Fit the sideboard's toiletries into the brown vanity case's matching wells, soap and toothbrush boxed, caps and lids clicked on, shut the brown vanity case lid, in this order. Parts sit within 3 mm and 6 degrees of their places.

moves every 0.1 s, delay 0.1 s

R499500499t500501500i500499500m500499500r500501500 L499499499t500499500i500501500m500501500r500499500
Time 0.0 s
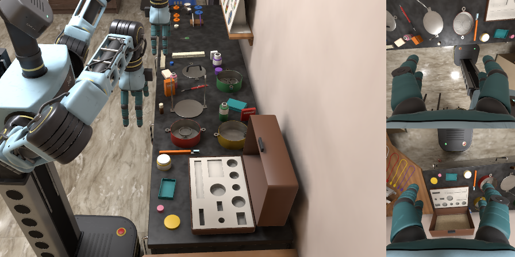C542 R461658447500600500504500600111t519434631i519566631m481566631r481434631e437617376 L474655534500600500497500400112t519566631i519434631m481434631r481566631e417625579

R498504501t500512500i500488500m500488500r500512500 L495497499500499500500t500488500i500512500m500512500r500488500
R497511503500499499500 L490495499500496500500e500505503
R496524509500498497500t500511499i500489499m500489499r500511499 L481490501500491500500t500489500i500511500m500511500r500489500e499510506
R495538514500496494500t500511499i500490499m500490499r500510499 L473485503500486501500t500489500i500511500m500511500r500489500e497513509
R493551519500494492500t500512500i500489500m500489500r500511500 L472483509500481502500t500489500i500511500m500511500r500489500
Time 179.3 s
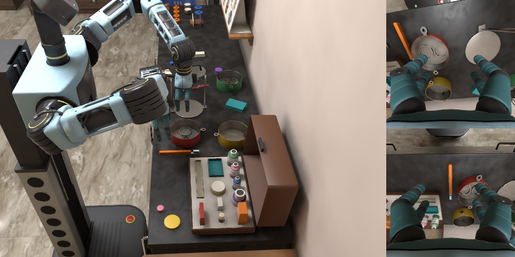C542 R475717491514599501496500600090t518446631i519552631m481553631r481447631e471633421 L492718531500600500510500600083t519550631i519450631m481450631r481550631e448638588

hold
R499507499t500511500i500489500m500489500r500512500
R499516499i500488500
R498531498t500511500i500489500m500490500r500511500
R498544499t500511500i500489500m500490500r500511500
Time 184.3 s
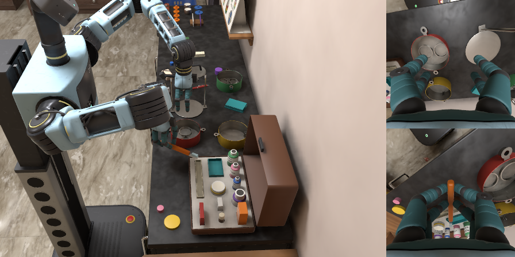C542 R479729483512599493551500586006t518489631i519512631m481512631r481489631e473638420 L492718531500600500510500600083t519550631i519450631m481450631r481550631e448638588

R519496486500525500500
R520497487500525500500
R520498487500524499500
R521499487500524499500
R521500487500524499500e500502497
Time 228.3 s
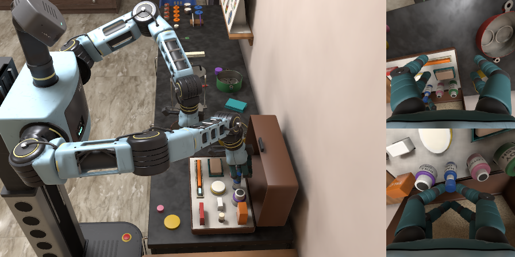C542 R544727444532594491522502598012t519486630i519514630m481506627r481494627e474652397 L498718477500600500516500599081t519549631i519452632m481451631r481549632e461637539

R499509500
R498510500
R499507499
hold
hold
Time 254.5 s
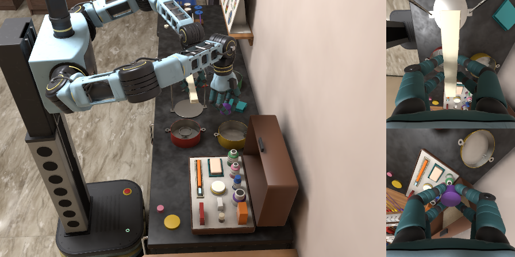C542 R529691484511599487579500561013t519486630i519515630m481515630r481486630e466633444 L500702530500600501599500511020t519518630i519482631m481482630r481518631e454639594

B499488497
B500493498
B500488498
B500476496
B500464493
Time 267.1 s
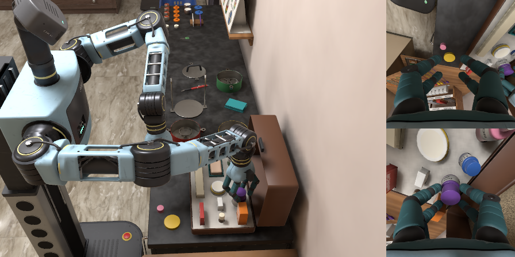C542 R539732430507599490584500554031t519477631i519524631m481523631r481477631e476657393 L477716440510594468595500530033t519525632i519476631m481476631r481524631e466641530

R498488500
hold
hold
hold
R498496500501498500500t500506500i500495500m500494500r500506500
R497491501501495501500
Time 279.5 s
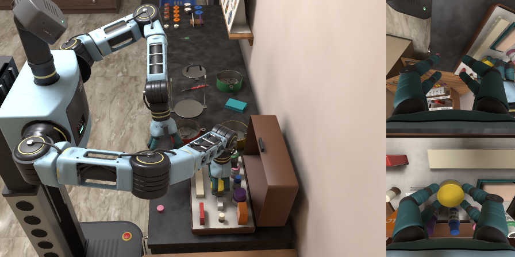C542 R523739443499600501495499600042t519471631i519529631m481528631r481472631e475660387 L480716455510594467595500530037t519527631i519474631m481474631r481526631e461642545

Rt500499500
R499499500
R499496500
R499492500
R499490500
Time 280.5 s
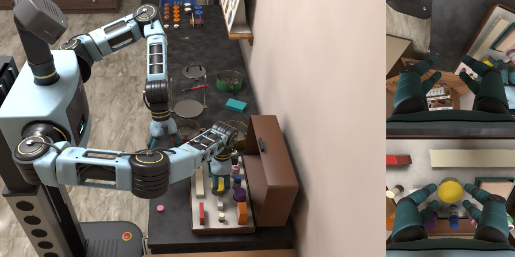C542 R523736443499600501496499600048t519468631i519532631m481532631r481468631e475659387 L480716455510594467595500530037t519527631i519474631m481474631r481526631e461642545

R498499500t500505500i500495500m500495500r500505500
R498499500499500499500
hold
R499499499t500504500i500495500m500496500r500505500
Rt500504500m500496500
Rt500504500i500496500m500496500r500504500
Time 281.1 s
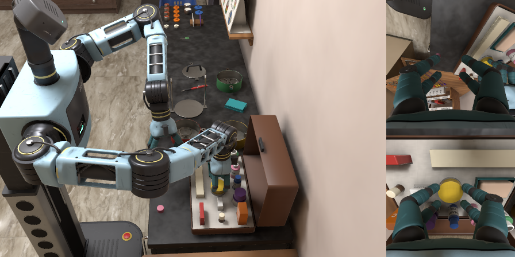C542 R523736443500600500496500600037t519474631i519527631m481527631r481473631e475659387 L480716455510594467595500530037t519527631i519474631m481474631r481526631e461642545

Rt500504500i500496500m500496500r500504500
Rt500504500i500496500m500496500r500504500
R498502500t500504500i500496500m500496500r500504500
R498506500t500504500i500496500m500496500r500504500
R498509500t500504500i500496500m500496500r500504500
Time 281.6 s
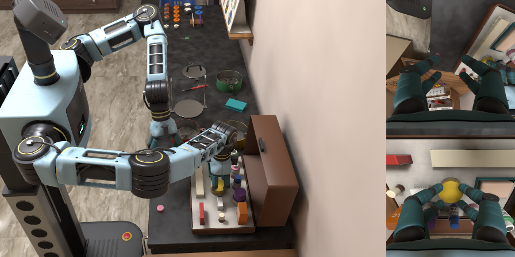C542 R523736443500600500496500600025t519480631i519521631m481521631r481479631e475659387 L480716455510594467595500530037t519527631i519474631m481474631r481526631e461642545

R499511500t500499500i500501500m500501500r500501500
R499513500t499504499i500493498m500494498r500507498
R499515500t499509497i500486495m500486495r500514495
R500515499t500513496i500480493m500481493r500520493
R500514499
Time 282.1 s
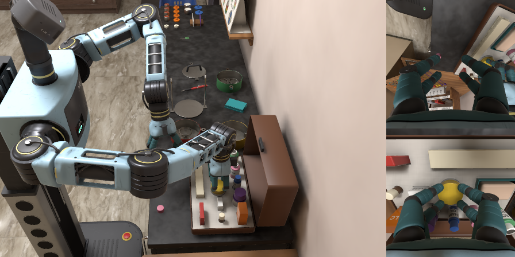C542 R523737443501600500496500600024t519480631i519520630m481520630r481479631e475660387 L479716455511594467595500530037t519527631i519474631m481474631r481526631e461642545

R500511499
R499507499
R499504499
R499501499
hold
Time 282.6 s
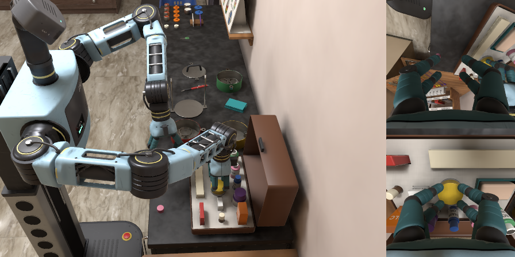C542 R523737443500600500495500600024t519480631i519520631m481520630r481479631e475660387 L480717455510594467595500530037t519527631i519474631m481474631r481526631e461642545

R499501499
hold
hold
R499498500t499512496i500481493r500519493e500496503 L498502494
R499494500t499504498i500489496m500490497r500510496 L497506487
R500487500500500499500t499490500i500507500m500507500r500493500 L495512474
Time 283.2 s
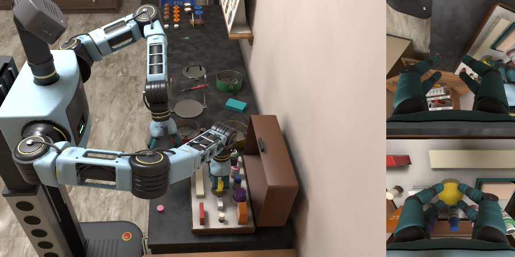C542 R523737443500600500496500600024t519480631i519521631m481521630r481480631e475660387 L480717454510594467595500530037t519527631i519474631m481474631r481526631e461642545

R501480500500500498500t499480501i500519501m500519501r500481501 L493518463
R505466501500500495500t500479501i500522501m500522501r500478501 L492524453
R510453503500500491500t500487500i500516500m500516500r500484500 L491528449e515516446
R514441504500499486500m500507500 L491532450e511517445
R517435505500499482500i500502500r500498500e493465495 L492535453
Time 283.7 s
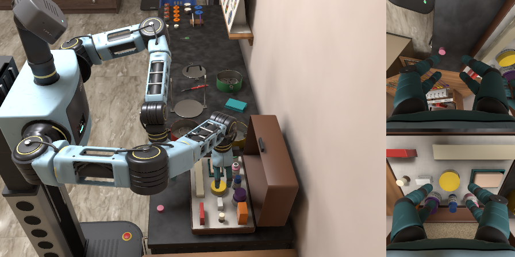C542 R526725443507600500495500600064t519459631i519540631m481540631r481460631e474654386 L477726437510594468595500530037t519527631i519474631m481474631r481526631e468646528

R519433507501499480500 L492536462
R519433507501500480500 L494534471
R520436507501500482500 L496527483
R519440507501500484500e493476503 L498518492
R515452506500500488500 L499509498
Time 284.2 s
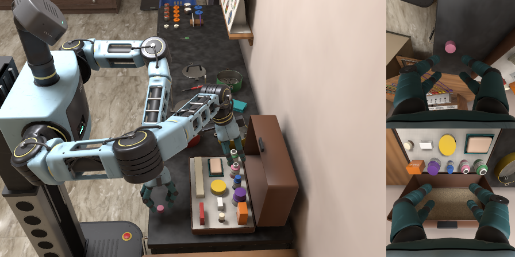C542 R535697446534594502495500600066t519459631i519541631m481541631r481459632e471640383 L475740423510594468595500530037t519527631i519474631m481474631r481526631e470654511

R510466505500500492500
R504482503 L499501501
hold
hold
hold
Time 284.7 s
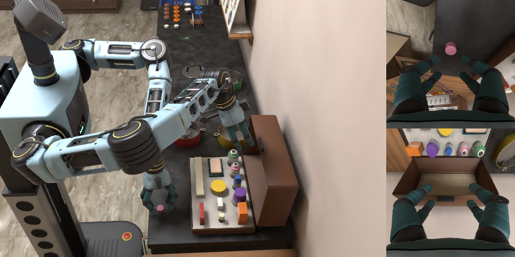C542 R539685447542591502495501600066t519459631i519541631m481541631r481459632e469635385 L475741423510594467595500530037t519527631i519474631m481474631r481526631e470656510

hold
R499499501
L499500500
L499504500
L499508500
L500514501
L500516501
L499515501501501500500
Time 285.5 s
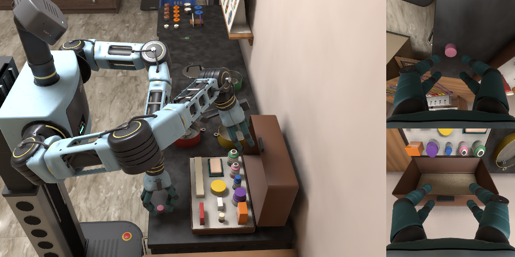C542 R539685447542591502495500600066t519459631i519541631m481541631r481459632e470635385 L475744423510594467595500530037t519527631i519474631m481474631r481526631e470657509

L499510501
L499505500
hold
hold
hold
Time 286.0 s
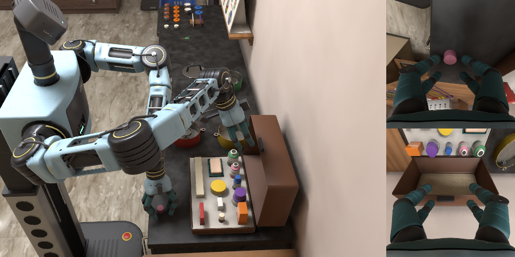C542 R539685447542591502495500600066t519459631i519541631m481541631r481459632e470635385 L475748423510594468596500530037t519527631i519474631m481474631r481526631e470660508

R494498494 Lt500489500i500512500m500512500r500489500
R488497486
R478494471 Lt500489500i500511500m500511500r500489500
R470492459 Lt500498499i500505498m500505498r500496499
R465490452e474495448 Lt500494497i500512495m500509496r500491496
R465490451500500500500e471497450 Lt500490495i500519491m500515492r500486493
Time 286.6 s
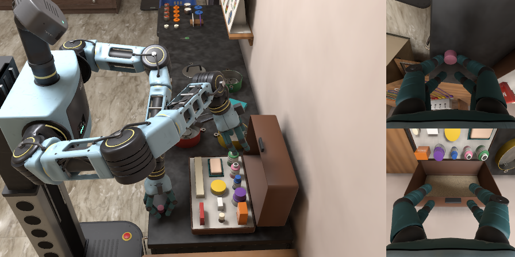C542 R533684439543590502495500600066t519459631i519541631m481541631r481459632e466633375 L475748423510594468596500530020t519518631i519482632m481485631r481515631e470660508

R471492461e475499461 Lt500489496r500486494
R479495472 L499498502t500488496i500519492m500510496
R488497486 L501493503499499500500
L504486504499498500500
L513475508500495500500m500507497
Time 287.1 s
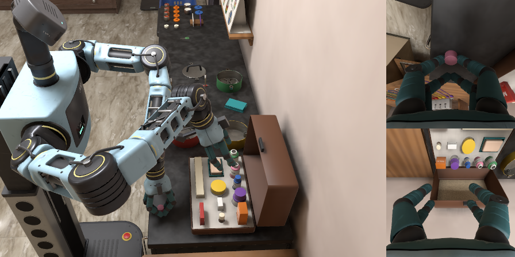C542 R522681424543590503495500600066t519459631i519541631m481541631r481459632e456633359 L475748423510594468595500530017t519517630i519484630m481495627r481506627e470660508

L524467514500492500500
L538463521500488500500
L547464526500484500500
L553468529500481500500
L556472531500478500500e498487518
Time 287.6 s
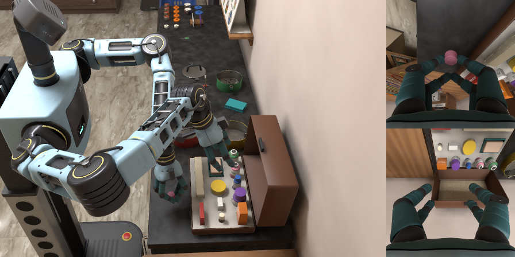C542 R522681423543590502495500600066t519459631i519541631m481541631r481459632e456633359 L487735429514594469591500542017t519517630i519484630m481495627r481507627e470653516

L557474531500476500500
L558477531500475499500
L558479531500476499500
L559482531500476499500
L560484532500478499500
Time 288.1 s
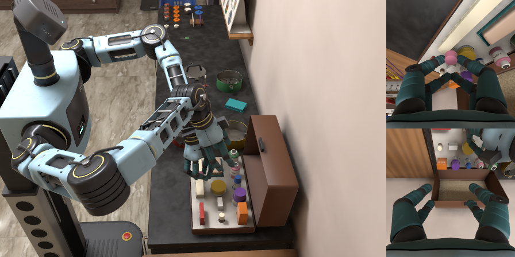C542 R522681423543590502495500600066t519459631i519541631m481541631r481459632e456633359 L512724442524594475572500570017t519517630i519484630m481495627r481507627e469649522

L560488532500479499500
L555497530500483499500
L547506525500487499500
L531511517500492499500
L517511510
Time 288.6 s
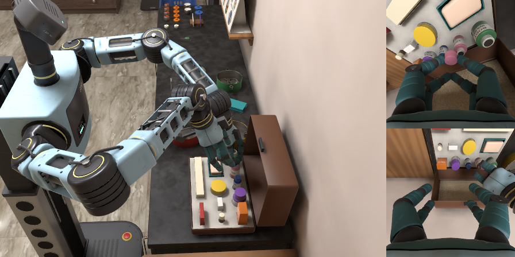C542 R522681423543590502495500600066t519459631i519541631m481541631r481459632e456633359 L537721455529594483549501587017t519517630i519484630m481495627r481507627e470653520

L506508504500498499500
hold
hold
hold
hold
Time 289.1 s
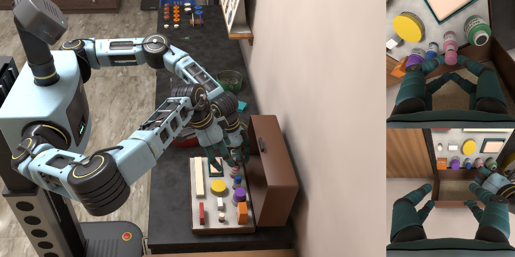C542 R522681423543590502495500600066t519459631i519541631m481541631r481459632e456633359 L542724457531594484545500589017t519517630i519484630m481495627r481507627e470656518

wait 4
L499501500
L500503500500500501500
L500505500
L499506500
L498507500
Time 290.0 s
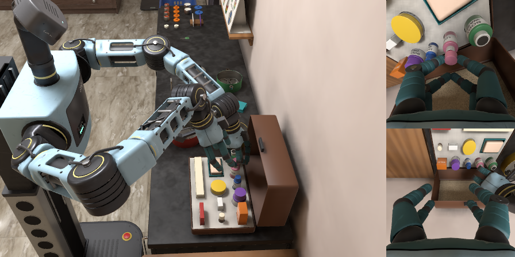C542 R522681423543590502495500600066t519459631i519541631m481541631r481459632e456633359 L542725457530594484546501589017t519517630i519484630m481495627r481507627e470656517

L498509500
L499509501
L499508501
hold
hold
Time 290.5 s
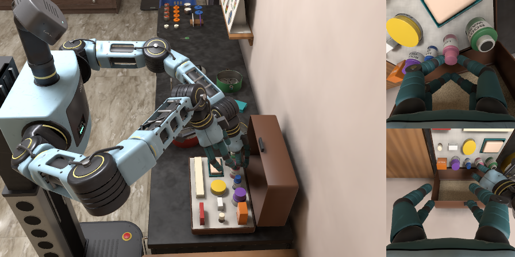C542 R522681423543590502495500600066t519459631i519541631m481541631r481459632e456633359 L542729457530594484546501589017t519517630i519484630m481495627r481507627e470659516

hold
Lt500494498i500509497m500503498r500496498
Lt500501500i500501500m500501500r500501500
Lt500502500i500498500m500498500r500502500
Lt500504500i500496500m500496500r500504500
Li500496500m500496500
Lr500503500
Li500498500m500491502r500508502
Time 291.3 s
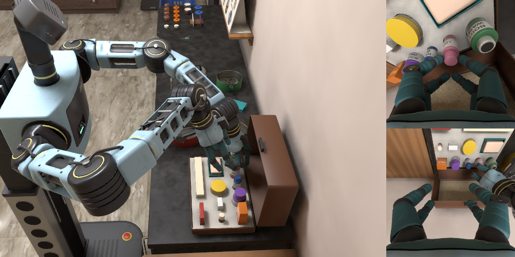C542 R522681423543590502495500600066t519459631i519541631m481541631r481459632e456633359 L542729457530594484546501589026t519521630i519479631m481491627r481511627e470659516

Lt500501501m500489503r500510503
L498497501i500499500m500490503r500509503
L498494501i500499500m500493502r500506502
L499490501m500496501r500504501
L499489500m500497501
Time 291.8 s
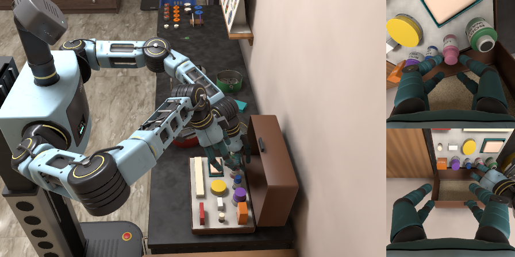C542 R522681423543590502495500600066t519459631i519541631m481541631r481459632e456633359 L542728457530594484546501589029t519523631i519478631m481479630r481521630e470658516

L499491500r500502501
L498494501
L498497501
hold
hold
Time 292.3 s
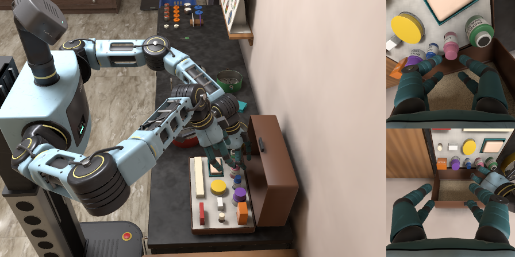C542 R522681423543590502495500600066t519459631i519541631m481541631r481459632e456633359 L542726457530594484546501589029t519523631i519477631m481477631r481523631e470657517

L497496502501500500500t499495500i500504500m500505500r500495500
L495492503501500501500
L491486505502500503500t500495500i500504500m500505500r500495500
L486484507503500505500t500495500i500504500m500505500r500495500
L483488509504500507500t500495500i500504500m500505500r500495500
L483496510505500508500t500495500i500504500m500505500r500495500
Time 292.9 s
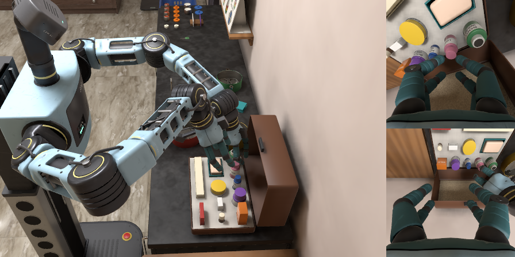C542 R522681423543590502495500600066t519459631i519541631m481541631r481459632e456633359 L539722459526596487545500589017t519516631i519482631m481484631r481517631e470654518

L485508508504500508500t500495500i500504500m500505500r500495500
L489516506504500507500t500495500i500504500m500505500r500495500
L493517504503500505500t500495500i500504500m500505500r500495500
L496514502502500503500t500495500i500504500m500505500r500495500
L498511501t500495500i500504500m500505500r500495500
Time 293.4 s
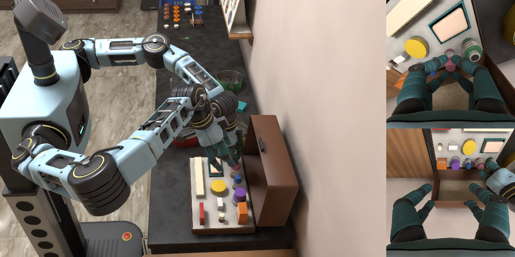C542 R522681423543590502495500600066t519459631i519541631m481541631r481459632e456633359 L534726461517598492546499589004t518508631i519488631m481491631r481510631e470655518

L498510501t500497500i500504500m500505500r500495500
L499510501i500504500m500503500
L499513501i500505500
L500517501i500501499m500502499r500497499
L500519501t500496498i500505497m500506497r500493497
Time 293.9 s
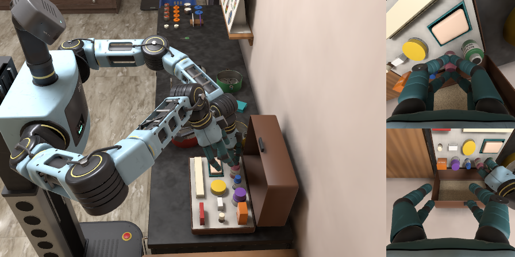C542 R521681423543590502495500600066t519459631i519541631m481541631r481459632e456633359 L534728461517598492545499589000t518505632i519492632m481494631r481507632e470657517

hold
Lt500496498i500505498
L500514501m500506499
L499510501
L499506501
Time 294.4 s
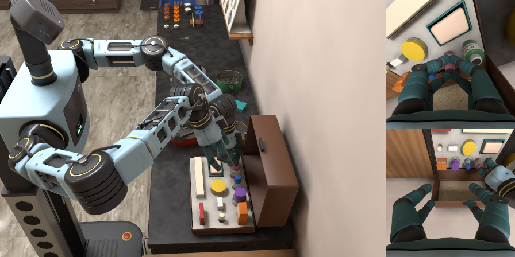C542 R521681424543590502495500600066t519459631i519541631m481541631r481459632e457633359 L534728461518598492545499589000t518504631i519492631m481494630r481507630e470657517

L499504501
L499503501
L499504501501500502500
Li500504498
Lt500497499
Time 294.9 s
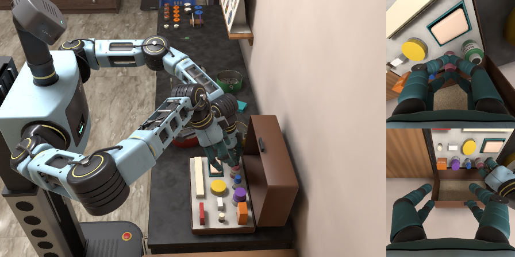C542 R522681423543590502495500600066t519459631i519541631m481541631r481459632e456633359 L534728461517598492545499589000t518504631i519492631m481494631r481507631e470657517

hold
L499504501t500498499m500505498r500494498
L498501501t500505500i500498500m500498500r500501500
L498497501t500517501i500487501m500485501r500514501
L497493503t500524500i500479500m500477500r500522500
L495487508500501501500t500520500i500481500m500476500r500523500
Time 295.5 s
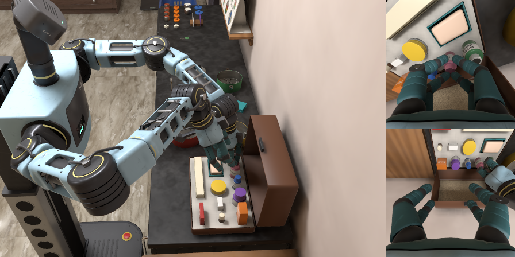C542 R522681423543590502495500600066t519459631i519541631m481541631r481459632e456633359 L534728461516598493545499589013t518515632i519485631m481488631r481513631e470657517

L489480519500504501500m500485500r500514500
L483475532501507501500i500496500m500494500r500505500
L477476545501510502500t500501500i500499500m500499500r500501500e490479549
L472480554502513503500e485481555
L470485559502515504500e481485556
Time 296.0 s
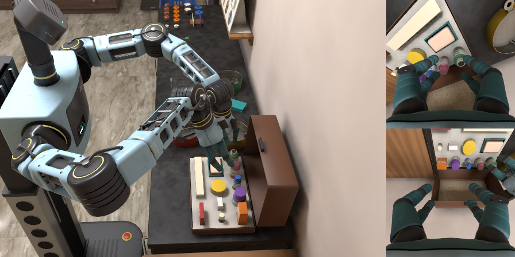C542 R522681423543590502495500600066t519459631i519541631m481541631r481459632e456633358 L528719472514599492553499585043t518530631i519471631m481470631r481529631e468651528

L469488561503517504500
L468490561503518504500
L468491561503520504500
L468492562504520504500
L468493562504521504500
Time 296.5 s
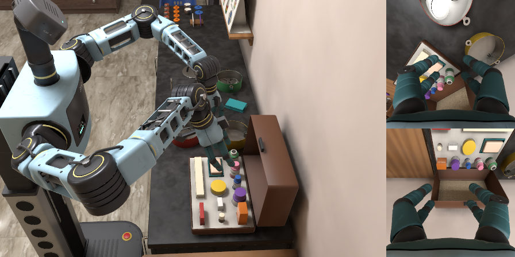C542 R522681424543590502495500600066t519459631i519541631m481541631r481459632e456633358 L515714498508599493573499569043t518530631i519471631m481470631r481529631e458646552

L468494562504520504500
L468495561504520504500
L468496561504518503500
L468496561504517502500e458505531
L469496559504514502500
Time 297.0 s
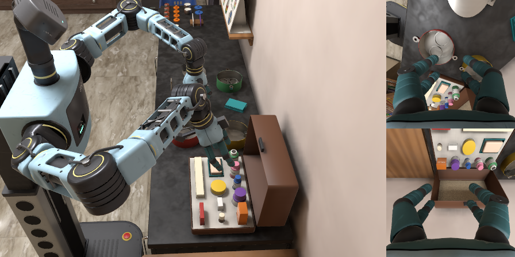C542 R522681424543590502495500600066t519459631i519541631m481541631r481459632e456633359 L502712524502600497589500546043t518530631i519471631m481470631r481529631e442647570

L471496555504512502500
L477497543503508502500
L484499530502506501500
L491499516
hold
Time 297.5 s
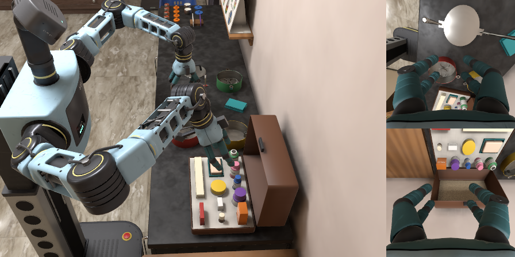C542 R522681424543590502495500600066t519459631i519541631m481541631r481459632e456633359 L492711543501600500595500532043t518530631i519471631m481470631r481529631e425651580

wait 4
L499500499
hold
hold
L499499499 B499504495
B496514482
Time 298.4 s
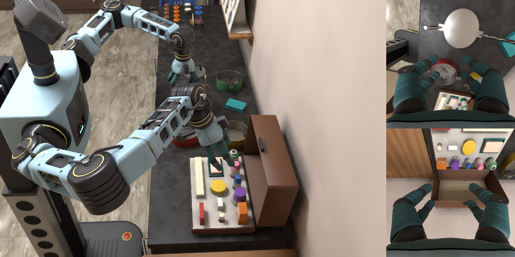C542 R522681424543590502495500600066t519459631i519541631m481541631r481459632e456633359 L492711544500600500595500532043t518530631i519471631m481470631r481529631e424651580

B492528463
B488540447
B486547438
B486548437
B488543444
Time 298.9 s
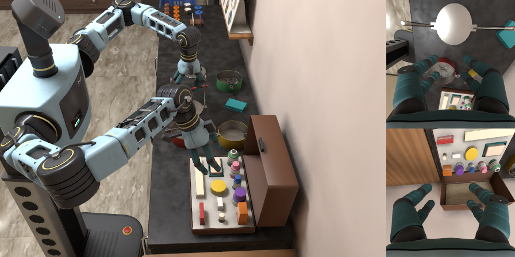C542 R511681420543590496508500600066t519459631i519541631m481541631r481459632e437633365 L498711543500600500598500518043t518530631i519471631m481470631r481529631e436651589

B491531459
B496516478
B497508487
L498498495 B492513479
B484525461
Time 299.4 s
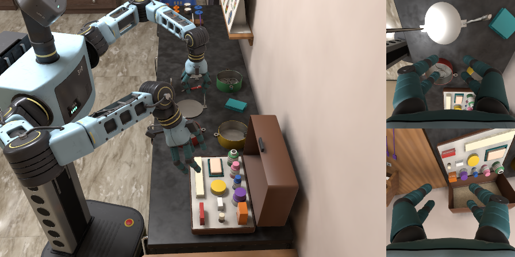C542 R502681419541590490521501598066t519459631i519541631m481541631r481459632e421633373 L504711542500600500600500505043t518530631i519471631m481470631r481529631e449651595

B478536446
B475542438
B475542439
B479536446
B485525461
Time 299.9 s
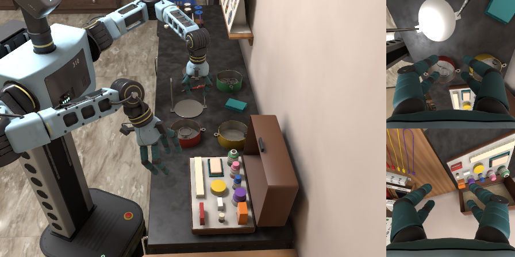C542 R481680418540590483539501592066t519459631i519541631m481541631r481459632e394633387 L506711539501600500599499487043t518530631i519471631m481470631r481529631e462651600

B493512480
B494507487
B488511478
B478522459
B471530444
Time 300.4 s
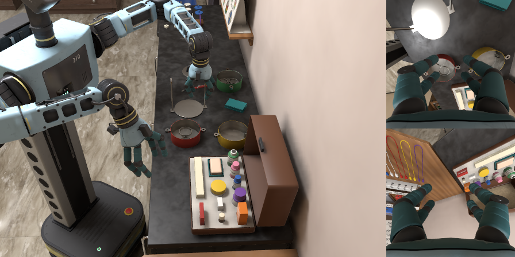C542 R471682415537591480548500588066t519459631i519541631m481541631r481459632e380633396 L508712534500600501597500477043t518530631i519471631m481470631r481529631e469651601

B467535437
B468535438
B472530446
B480521461
B490510480
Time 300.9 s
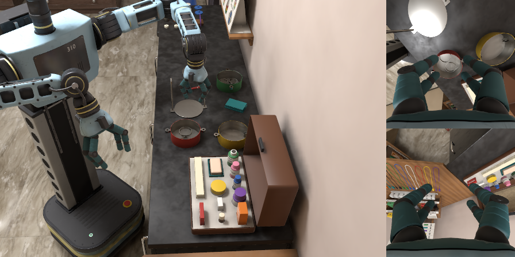C542 R443680422533590472565501576066t519459631i519541631m481541631r481459632e351633418 L503711530500600500591499458043t518530631i519471631m481470631r481529631e480651602

hold
hold
hold
hold
hold
